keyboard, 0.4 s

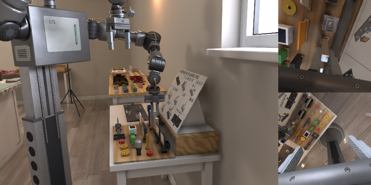R -86 4 1048, 0 100 0, -54 0 -84, 110. L 74 393 1292, 0 100 0, 99 -1 12, 15. Base. Camera 512, -1 20 98, 100 4 0

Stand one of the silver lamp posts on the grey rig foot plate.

L> a1 r80 w9 x15
